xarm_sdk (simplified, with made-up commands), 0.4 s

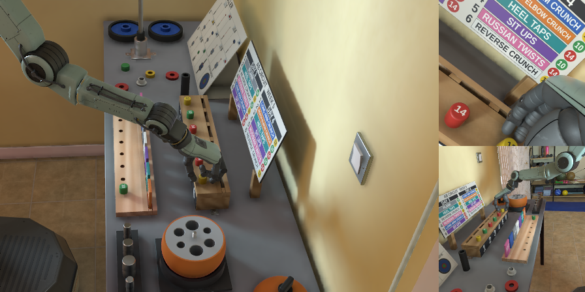R 745 -131 92, 3 -2 -100, 99 14 3, 35, tips 20 29 149, 31 82 150, 8 83 150, -14 48 79. Base. Camera 695 -1397 1254, 5 77 -63, 100 0 8
arm.set_servo_cartesian([744.8, -131.1, 91.9, 178.5, 1.6, 97.9])
arm.set_gripper_position(255)
arm.move_thumb(19.6, 28.9, 148.6)
arm.move_index(30.5, 82.4, 149.7)
arm.move_middle(8.4, 82.8, 149.7)
arm.move_ring(-13.7, 48.2, 78.7)
base.move(0.0, 0.0, 0.0)

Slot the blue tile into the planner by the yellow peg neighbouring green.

arm.set_servo_cartesian([744.2, -129.7, 104.4, 178.5, 1.6, 97.9])
arm.set_gripper_position(251)
arm.move_thumb(19.4, 29.2, 148.6)
arm.move_index(31.0, 82.9, 149.7)
arm.move_middle(8.3, 83.1, 149.7)
arm.move_ring(-13.7, 48.3, 79.1)
base.move(-0.1, 0.0, 0.0)
